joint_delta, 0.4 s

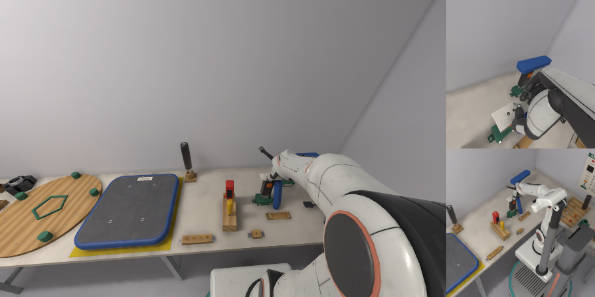R joints 17 -8 136 -46 21 75, 533 -152 966, 24 17 -96, 56 -83 -1, 8, tips 24 46 155, 25 88 156, 8 61 105, -14 57 94, -30 55 84. Torso joints 486. Base. Camera 27 150 1566, 79 -5 -62, -7 -100 0

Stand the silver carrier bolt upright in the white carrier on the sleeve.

R501501499501499498493t500505500i500495500m500500500r500500499l500500500 B500500500
